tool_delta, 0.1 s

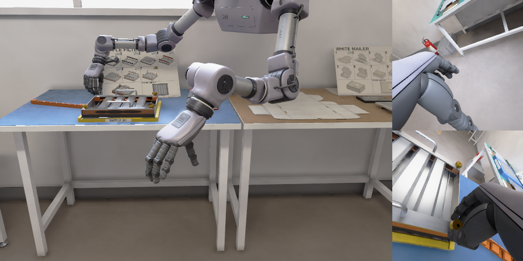R -484 369 1564, 0 100 -1, -24 -1 -97, 17, tips 15 30 124, 22 61 125, 5 64 126, -12 56 122, -30 57 109. L -50 339 677, 0 100 0, 84 0 54, 96, tips 15 12 123, 26 -105 124, 5 -106 125, -16 -106 122, -40 -102 103. Base. Camera 1225, 0 34 94, 100 -1 0

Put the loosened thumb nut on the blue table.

R499498500501500500485t501515495i499491497m500492497r500500500l500500500 L500500500 B500500500
